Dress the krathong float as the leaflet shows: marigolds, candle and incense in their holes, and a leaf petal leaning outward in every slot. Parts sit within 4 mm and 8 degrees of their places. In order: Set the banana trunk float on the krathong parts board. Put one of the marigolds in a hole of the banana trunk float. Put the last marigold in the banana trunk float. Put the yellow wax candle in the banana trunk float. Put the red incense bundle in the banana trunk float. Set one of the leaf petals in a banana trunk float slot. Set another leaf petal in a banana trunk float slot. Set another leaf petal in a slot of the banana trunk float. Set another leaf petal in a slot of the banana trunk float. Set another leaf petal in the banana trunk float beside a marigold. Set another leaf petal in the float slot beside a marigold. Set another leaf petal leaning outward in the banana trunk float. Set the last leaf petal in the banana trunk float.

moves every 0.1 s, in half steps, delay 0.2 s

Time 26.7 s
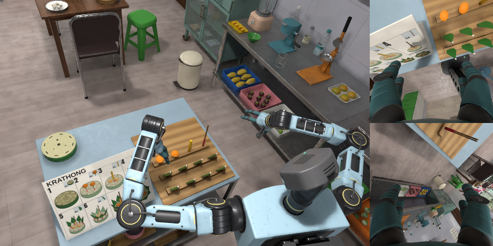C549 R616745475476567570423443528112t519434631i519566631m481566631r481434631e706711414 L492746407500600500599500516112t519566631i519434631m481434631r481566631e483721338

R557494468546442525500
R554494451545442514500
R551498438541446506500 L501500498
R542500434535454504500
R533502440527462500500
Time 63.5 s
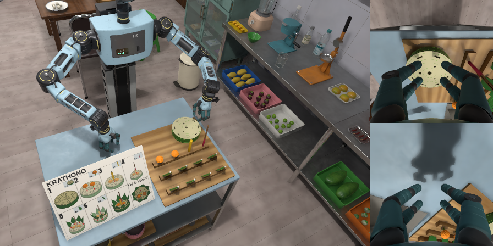C549 R437797460517598504541489590036t519474631i519526631m481526631r481474631e364728498 L552787514484598492546500411035t519526631i519474631m481474631r481526631e550742594

R499442503e503446498 L499442503e498444494
R499446503e504446499 L498446501e498446497
R499452503e504450499 L498452501e498448497
R499466503e506460498 L499466503e498458497
hold
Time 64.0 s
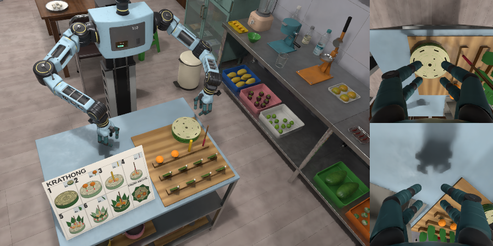C549 R437785460517598504541489590036t519474631i519526631m481526631r481474631e364716498 L552775514484598492546500411035t519526631i519474631m481474631r481526631e550730594

L499494503
hold
hold
R498498501
hold
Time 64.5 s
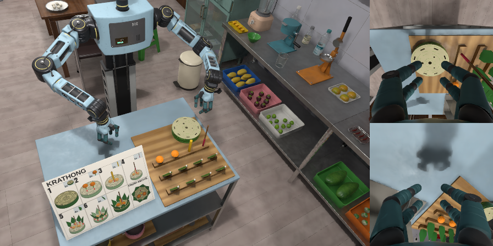C549 R437783460517598504541489590036t519474631i519526631m481526631r481474631e364713498 L552773514484598492546500411035t519526631i519474631m481474631r481526631e549728594

hold
B497505496
B493512489
B487521480
B483530472
B478538465
B475545459
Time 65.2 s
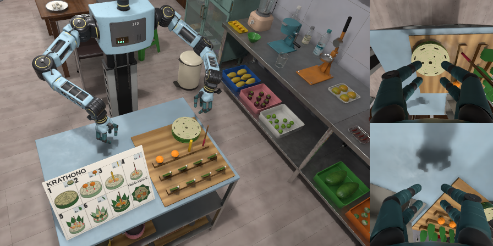C549 R434784465517598504545489589036t519474631i519526631m481526631r481474631e363713509 L551773515484598493542501409035t519526631i519474631m481474631r481526631e554728596

B471551454
B469556449
B467560446
B466563443
B465564442
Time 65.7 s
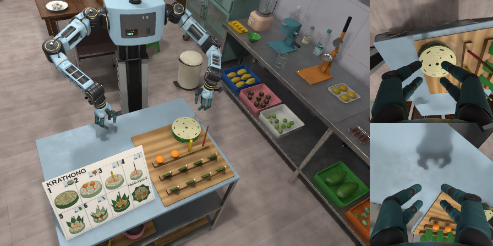C549 R428783491518598501558489581036t519474631i519526631m481526631r481474631e365713547 L552773521483598496527500404035t519526631i519474631m481474631r481526631e567728601

B465564442
B466563443
B467561444
B469557448
B471552452
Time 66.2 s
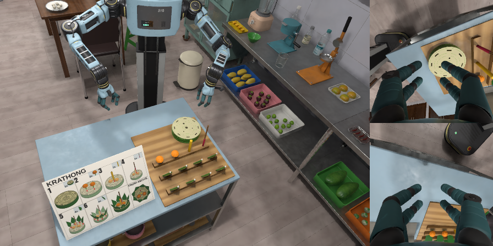C549 R427783524517598497573489567036t519474631i519526631m481526631r481474631e376713592 L554772529482598499507500400035t519526631i519474631m481474631r481526631e585727603

B474546458
B478540464
B482532471
B486524478
B491515486
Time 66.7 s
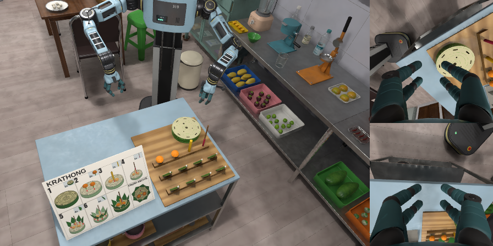C549 R430783549516598494583489555036t519474631i519526631m481526631r481474631e389713621 L557772534482598502492500400035t519526631i519474631m481474631r481526631e597727602

hold
B500504496
B500507492
B500514485
B501520480
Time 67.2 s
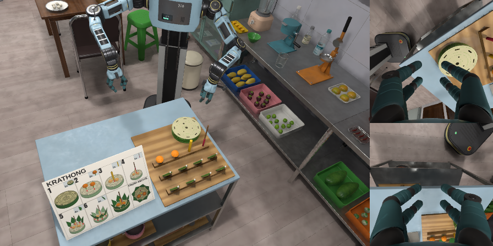C549 R431783554516598494585489552036t519474631i519526631m481526631r481474631e393713627 L556773534482598502488500401035t519526631i519474631m481474631r481526631e600727601

B502527474
B502532468
B502537463
B503542458
B504548452
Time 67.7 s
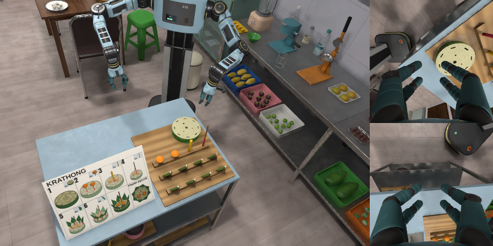C549 R433783559516598492589489544036t519474631i519526631m481526631r481474631e402713636 L556773529483598504479500402035t519526631i519474631m481474631r481526631e606728590

B504553447
B504556443
B505560440
B506564436
B506567433
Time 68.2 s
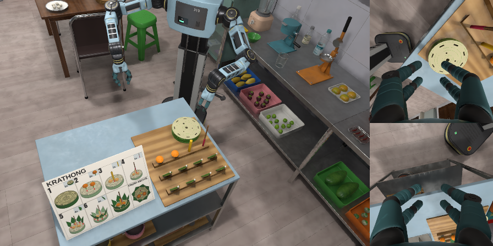C549 R439783570514598490596489527036t519474631i519526631m481526631r481474631e423713651 L554772517484598507462500408035t519526631i519474631m481474631r481526631e614727568

B507569431
B507571429
B507573427
B507574425
B508574425
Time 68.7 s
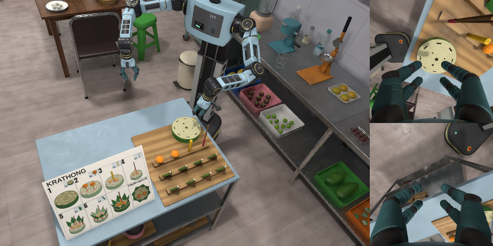C549 R449783581511598486599489503036t519474631i519526631m481526631r481474631e454713664 L548773502486598511441500420035t519526631i519474631m481474631r481526631e619727536

B508574425
B507574426
B507573426
B507571428
B507570430
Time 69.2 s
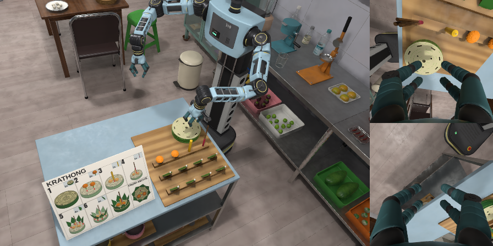C549 R462783590507598484597489477036t519474631i519526631m481526631r481474631e489713669 L537773488489598514421500438035t519526631i519474631m481474631r481526631e614727502

B506567433
B506564435
B505561439
B505558442
B504553446
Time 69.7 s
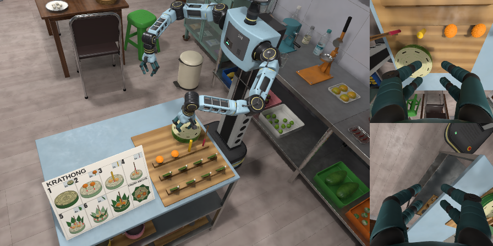C549 R477783596503598483588489454036t519474631i519526631m481526631r481474631e521713666 L525773478493598516409500459035t519526631i519474631m481474631r481526631e603727474

B504549451
B503544456
B503539461
B502533467
B502528473
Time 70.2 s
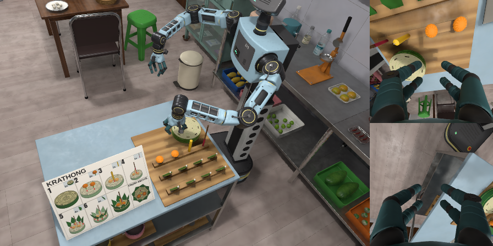C549 R488783597500598483579489439036t519474631i519526631m481526631r481474631e543713659 L514773473496598518403500476035t519526631i519474631m481474631r481526631e591727456

B501522478
B501516484
B500509490
hold
hold
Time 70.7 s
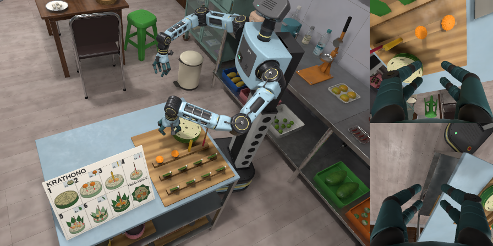C549 R493783597499598483573489433036t519474631i519526631m481526631r481474631e552713655 L509773471497598518401500484035t519526631i519474631m481474631r481526631e585727449

hold
hold
hold
L502500497
L500506484499494502500
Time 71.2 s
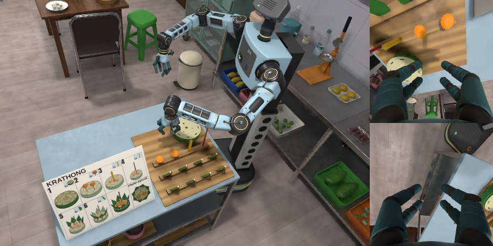C549 R493783598499598483573489433036t519474631i519526631m481526631r481474631e552713655 L508773472498598518401500484035t519526631i519474631m481474631r481526631e585728449

L496514466499482502500
L492528443499458504500
L490540426501434506500
L487558413504416511500
L487570410509408515500
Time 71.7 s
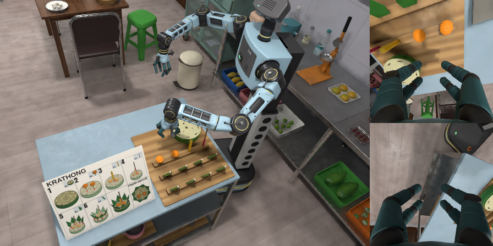C549 R493783598499598483573489433036t519474631i519526631m481526631r481474631e552713655 L507775465494598517404499471035t519526631i519474631m481474631r481526631e587728447

L486576420515412517500
L488570434519422515500
L491560457517444511500
L494550475511464506500
L497534490506482502500
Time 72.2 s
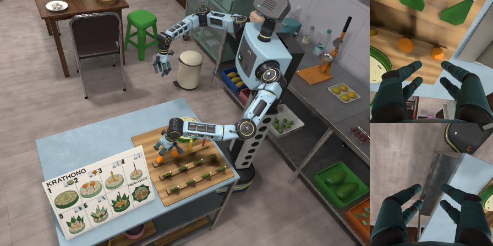C549 R493783597499598483573489433036t519474631i519526631m481526631r481474631e552713655 L504790449476596516438498422035t519526631i519474631m481474631r481526631e594733446

hold
hold
hold
hold
hold
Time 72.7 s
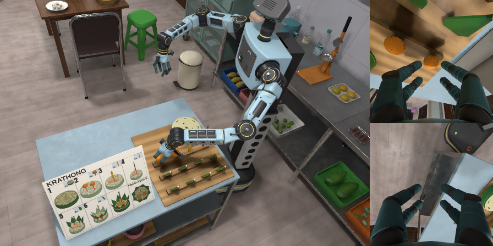C549 R493783597499598483573489433036t519474631i519526631m481526631r481474631e552713655 L503795447473595517447500415035t519526631i519474631m481474631r481526631e594735447

hold
L500498503
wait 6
L500522503499498502500t500497499i500504499m500504499r500497499
L498544506t500493498i500511497m500511497r500490498
L495560506t500497499i500505499m500504499r500496499
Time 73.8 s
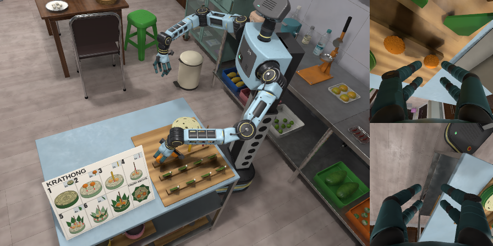C549 R493783597499598483573489433036t519474631i519526631m481526631r481474631e552713655 L502795447473595517447500415035t519526631i519474631m481474631r481526631e594735447

L495558506t500493498i500511497m500511497r500489497
L496540505t500502501i500496501m500496501r500503501
Lm500495502r500504502
L502506501i500493502
hold
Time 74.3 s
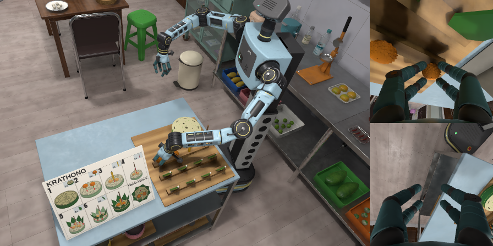C549 R493783597499598483573489433036t519474631i519526631m481526631r481474631e552713655 L501806448472595517448500415022t519520630i519482629m481482629r481518629e591737451

hold
hold
Lt500498500i500502500m500503500r500498500
Lt500496500i500505500m500506500r500495500
Lt500496500r500495500
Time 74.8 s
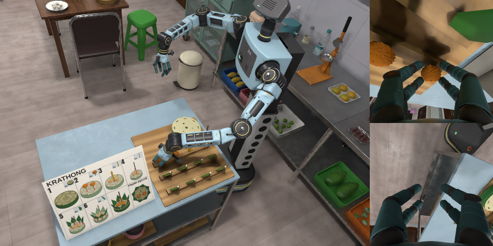C549 R493783597499598483573489433036t519474631i519526631m481526631r481474631e552713655 L501806448472595517448500415030t519523631i519477631m481477631r481523631e591737451

Lt500496500i500505500m500506500r500495500
Lt500496500i500505500m500506500r500495500
Lt500496500i500505500m500506500r500495500
Lt500496500i500505500m500500499r500500499
Lt500499499i500502499m500505498r500496498
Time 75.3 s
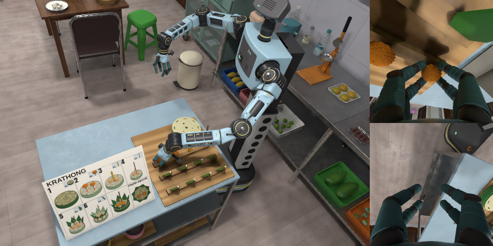C549 R493783597499598483573489433036t519474631i519526631m481526631r481474631e552713655 L501806448472595517448500415017t519517631i519484631m481484632r481517631e591737451

Lt500494498i500510496m500514495r500487495
Lt500490496i500516493m500519492r500482493
Lm500517493
Li500514494
Lr500485494
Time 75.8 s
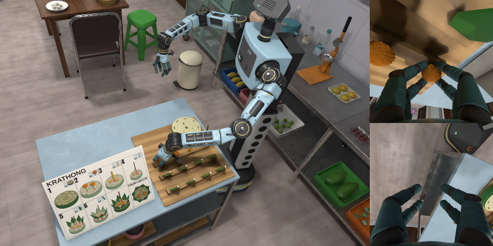C549 R493783597499598483573489433036t519474631i519526631m481526631r481474631e552713655 L501806448472595517448500415012t519515630i519486630m481487631r481515630e591737451

hold
hold
L503482500
L504464501
L504446501
L507438508500502500500i500515494m500516493r500484494
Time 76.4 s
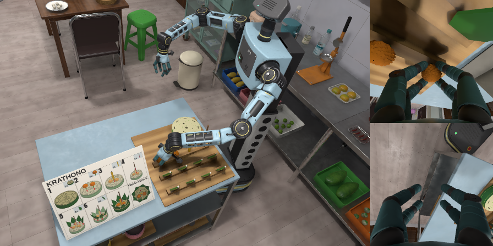C549 R493783597499598483573489433036t519474631i519526631m481526631r481474631e552713655 L501804448472595516448499415012t519515630i519486630m481487631r481515630e591737450

L520434529501510498500i500514494m500515494r500485494
L537438557502522497500t499491496i500516493m500516493r500483493
L559452593502538497500t499489495i500518491m500518491r500481491
L574468620504550495500t499488495i500520490m500520490r500479490
L586484637507560495500
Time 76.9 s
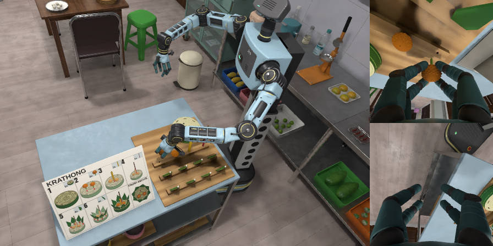C549 R493783597499598483573489433036t519474631i519526631m481526631r481474631e552713655 L506792456474595519440500420011t519514630i519487630m481487631r481514630e597735445

L588494643509566492500e520518503
L588500643507566495500
L586506639503564500500
L579510623499556504500
L568516605499546504500
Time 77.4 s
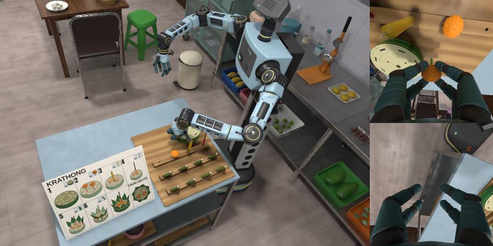C549 R493783597499598483573489433036t519474631i519526631m481526631r481474631e552713655 L523790484487595530412503453011t519514630i519487630m481488630r481514630e603737444

L549522574499532504500
L530526546500520503500
L514520521t500493497i500513494m500514494r500486494
hold
hold
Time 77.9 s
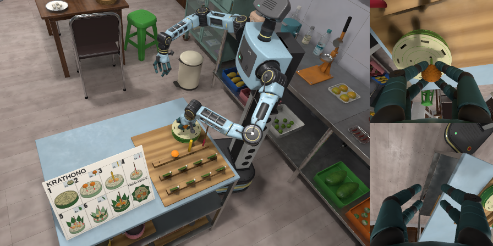C549 R493783598499598483573489433036t519474631i519526631m481526631r481474631e552713655 L532794499491595531404500474011t519514630i519487630m481488631r481514630e604740446

hold
hold
hold
L503500500
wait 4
L503502500506502502500
L501506498512502504500
L502510497
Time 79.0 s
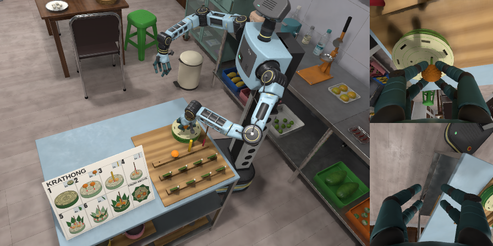C549 R493783597499598483573489433036t519474631i519526631m481526631r481474631e552713655 L532795499491594532403500474011t519514630i519487630m481488631r481514630e605741446

L501512498
L501512498503500500500
L502514501
L502514501
L503514500
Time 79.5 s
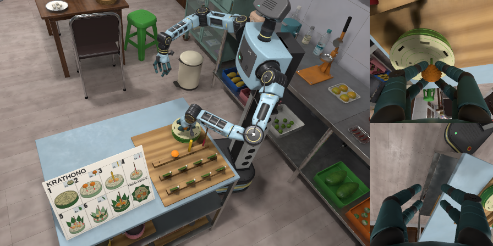C549 R493783597499598483573489433036t519474631i519526631m481526631r481474631e552713655 L532798499491593537403500475011t519514630i519487630m481488631r481514630e606741446

L503514500
L503514500
L503514500
L503512500
L503508500
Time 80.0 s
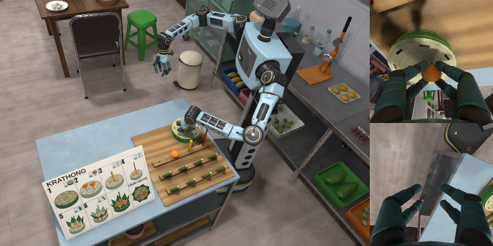C549 R493783597499598483573489433036t519474631i519526631m481526631r481474631e552713655 L532801499491593537403501475011t519514630i519487630m481488631r481514630e606742446

hold
Li501514494m501514494r501486494
hold
Li501514494m501514494r501486494
Lt499493498i501513495m501513495r501486495
Lt499497499i501506498m501506498r501493498
Lt500501500i500499500m500499500r500501500
Lt500502500i500498500m500498500r500502500
Lt500504500i500496500m500496500r500504500
Lt500510501i500490501m500488500r500510500
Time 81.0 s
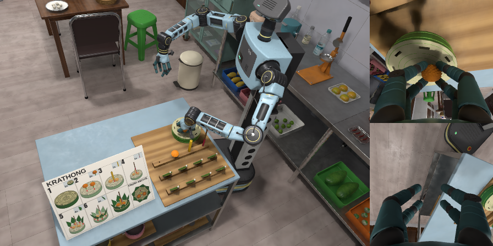C549 R493783598499598483573489433036t519474631i519526631m481526631r481474631e552713655 L532802499491593537403500475015t519516630i519485630m481486631r481516631e607742446

Lt500512501i500488501m500486500r500512500
Lt500507501i500491501m500490500r500509500
Lt500502500i500496500m500496500r500503500
L501486498
L502466494m500501500
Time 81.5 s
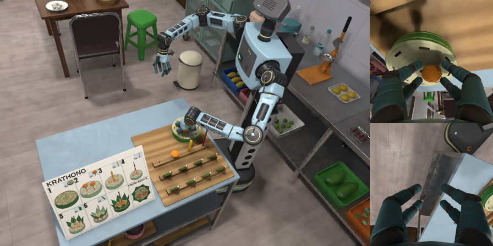C549 R493783597499598483573489433036t519474631i519526631m481526631r481474631e552713655 L532802499491593537403500475037t519527631i519474631m481473631r481527631e607742446

L500446484497502500500
L494434475496508499500
L477434449490520497500
L453440417482536494500
L439460383479550491500
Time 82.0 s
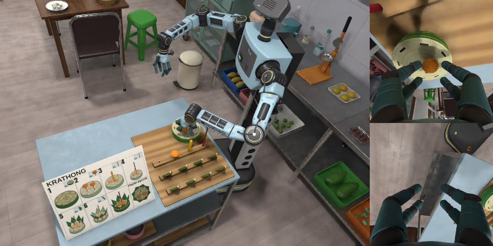C549 R493783597499598483573489433036t519474631i519526631m481526631r481474631e552713655 L531792495492593535402500479036t519527631i519474631m481474631r481526631e605739444

L440486360478560493500
L452510355480558497500
L471524362482554504500
L488530389485540509500
L498534422490528510500
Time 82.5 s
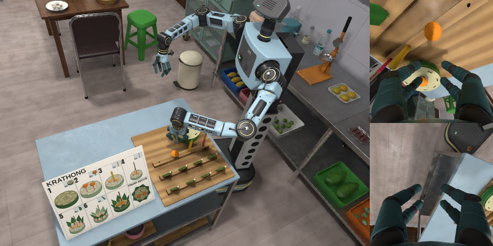C549 R493783597499598483573489433036t519474631i519526631m481526631r481474631e552713655 L520790468507597522401503516036t519527631i519474631m481474631r481526631e593732446

L502530456494516508500
hold
L502508494
hold
hold
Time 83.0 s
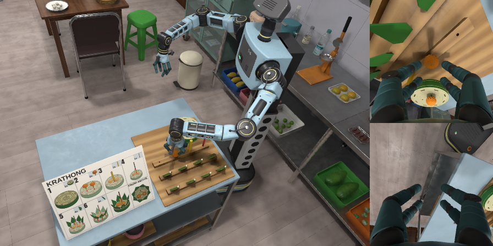C549 R493783597499598483573489433036t519474631i519526631m481526631r481474631e552713655 L520795458505598517404500529036t519527631i519474631m481474631r481526631e593731445

hold
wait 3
L503522502t499499500i500503500m500503500r500497500
L503544505t499494499i500510498m500510498r500490498
L505562507t500498500i500503499m500503499r500497499
L503560505t500492498i500511497m500511497r500489497
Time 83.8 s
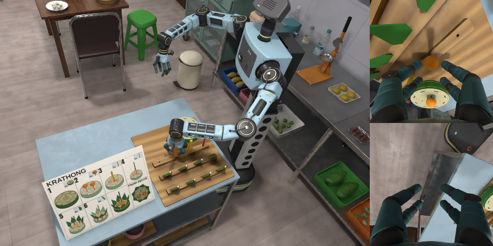C549 R493783597499598483573489433036t519474631i519526631m481526631r481474631e552713655 L520798458505598517404500529032t518525631i519477631m481477631r481523631e593732446

L503542505t500500501i500497501m500497501r500503501
hold
hold
hold
hold
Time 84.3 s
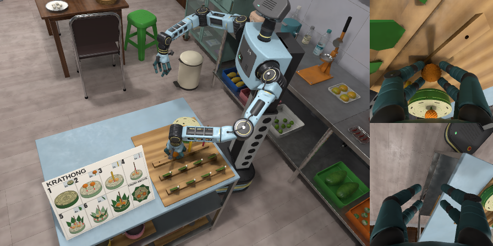C549 R493783597499598483573489433036t519474631i519526631m481526631r481474631e552713655 L520806459505598517404500529028t518523631i519478631m481478631r481522631e592735448

Lt500497500i500502500m500502500r500498500
Lt500495500i500505500m500505500r500495500
Lt500495500
Lt500495500i500505500m500505500r500495500
Lt500495500i500505500m500505500r500495500
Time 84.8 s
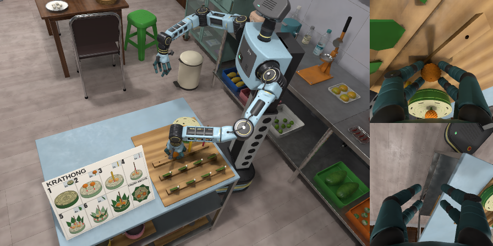C549 R493783597499598483573489433036t519474631i519526631m481526631r481474631e552713655 L520806459505598517404500529022t518519631i519481631m481481631r481520631e592735448

Lt500499500i500505500m500499500r500495500
Lt500498499i500503499m500503499r500498499
Lt500492497i500511496m500512496r500490496
Lt500486494i500519491m500521491r500482492
Lt500485494i500521490m500523490r500479491
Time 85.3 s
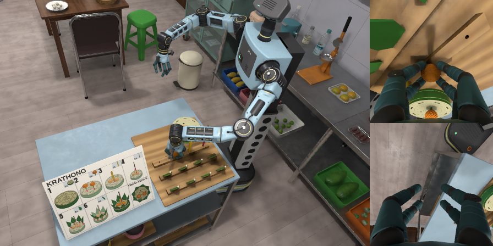C549 R493783597499598483573489433036t519474631i519526631m481526631r481474631e552713655 L520806459505598517404500529016t519516631i519484631m481483631r481516631e593735448

Lr500481491
Lr500481491
hold
Lt499489495
hold
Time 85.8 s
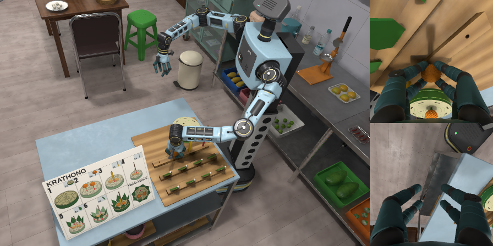C549 R493783598499598483573489433036t519474631i519526631m481526631r481474631e552713655 L520806459505598517404500529009t519512630i519486630m481485630r481514630e592735448

hold
L501484498
L501466498
L501448498
L502434504497502500500
L509426525498508499500
L518422555498516496500
L539428589497530495500
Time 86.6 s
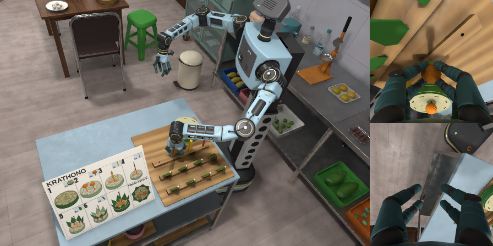C549 R493783597499598483573489433036t519474631i519526631m481526631r481474631e552713655 L520798459505599516404500529009t520512629i519487630m481485630r481514630e594732445

L556438616496544492500
L575456631498556493500
L585474634502562497500e504518508
L588496633507566501500
L585514628509568505500
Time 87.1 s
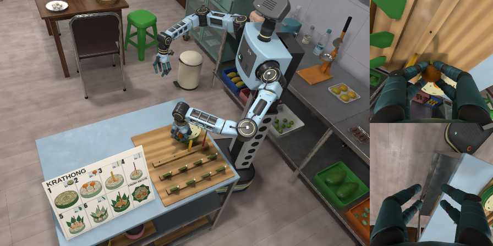C549 R493783597499598483573489433036t519474631i519526631m481526631r481474631e552713655 L529785479511599511415504553009t520512629i519487630m481485630r481514630e595731444

L568532617508562503500
L547544601504552501500
L525548571501534498500
L513544541501520498500
L506530518
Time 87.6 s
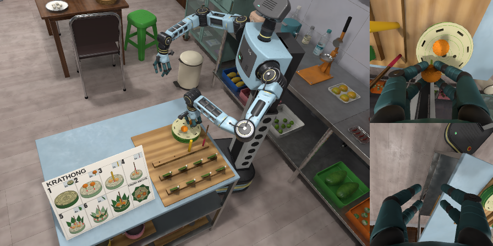C549 R493783598499598483573489433036t519474631i519526631m481526631r481474631e552713655 L543790504514599509445500584009t520512629i519487630m481485630r481514630e593737449

hold
hold
hold
hold
hold
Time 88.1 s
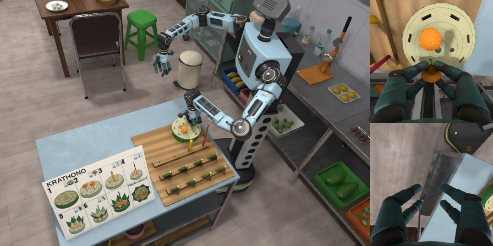C549 R493783597499598483573489433036t519474631i519526631m481526631r481474631e552713655 L544795507515598509450500587009t520512629i519487630m481485630r481514630e593739451

hold
hold
hold
hold
L502500497
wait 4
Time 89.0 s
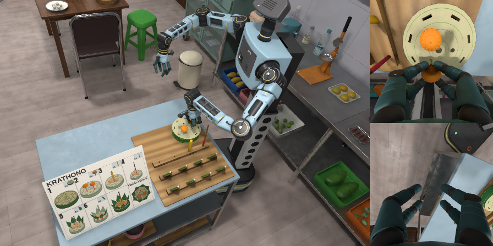C549 R493783598499598483573489433036t519474631i519526631m481526631r481474631e552713655 L544795507515598509450500587009t520512629i519487630m481485630r481514630e593739451

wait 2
L503500500502500494500
L501504498505500484500
L501508498506500479500
L500510500
L503512500
L503514500
